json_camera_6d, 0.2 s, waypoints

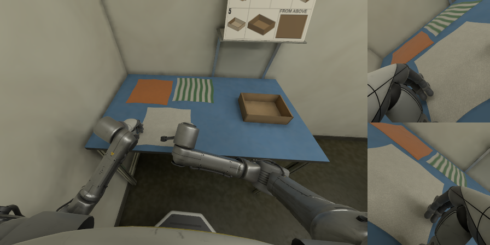R 3 86 693, 0 63 78, 8 -78 63, 49, tips 13 18 134, 25 83 135, 7 83 135, -11 84 131. L -236 71 706, 0 62 78, -9 78 -62, 49, tips 13 -18 134, 25 -83 135, 6 -83 135, -11 -85 131. Base. Head 5 50. Camera 1416, 0 -64 -77
{"right": {"position": [0.003, 0.086, 0.693], "rotation": [-0.997, -0.061, 0.050, 0.079, -0.776, 0.626], "gripper": 0.049, "thumb": [0.013, 0.018, 0.134], "index": [0.025, 0.083, 0.135], "middle": [0.007, 0.083, 0.135], "ring": [-0.011, 0.084, 0.131]}, "left": {"position": [-0.236, 0.071, 0.706], "rotation": [0.996, 0.065, -0.056, -0.086, 0.779, -0.622], "gripper": 0.049, "thumb": [0.013, -0.018, 0.134], "index": [0.025, -0.083, 0.135], "middle": [0.006, -0.083, 0.135], "ring": [-0.011, -0.085, 0.131]}, "base": [0.000, 0.000, 0.000], "head": [0.086, 0.871]}

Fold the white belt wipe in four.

{"right": {"position": [0.004, 0.089, 0.697], "rotation": [-0.997, -0.061, 0.050, 0.079, -0.776, 0.626], "gripper": 0.049, "thumb": [0.013, 0.018, 0.134], "index": [0.025, 0.083, 0.135], "middle": [0.007, 0.083, 0.135], "ring": [-0.011, 0.085, 0.131]}, "left": {"position": [-0.235, 0.073, 0.709], "rotation": [0.996, 0.065, -0.056, -0.086, 0.779, -0.622], "gripper": 0.049, "thumb": [0.013, -0.018, 0.134], "index": [0.025, -0.083, 0.136], "middle": [0.006, -0.083, 0.135], "ring": [-0.011, -0.085, 0.131]}, "base": [0.000, 0.000, 0.000], "head": [0.087, 0.871]}
